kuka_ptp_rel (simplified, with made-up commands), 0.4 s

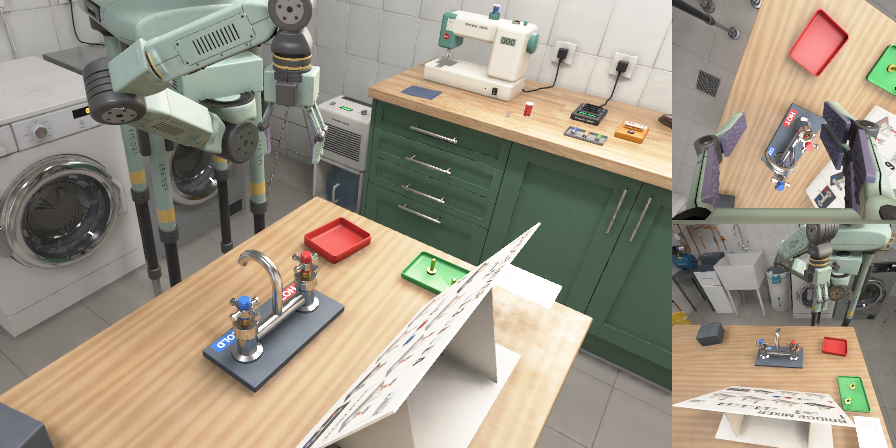R joints 70 120 -52 101 -49 115 -83, 577 -43 263, 0 0 -100, 72 69 0, 82. Torso joints 599. Base. Camera 1291 -498 681, -65 52 -56, 59 80 6

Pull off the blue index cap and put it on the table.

PTP_REL {A1 0.01, A2 -0.89, A3 -9.23, A4 -9.95, A5 -7.76, A6 -0.80, A7 27.14}
GRIP(32.5)
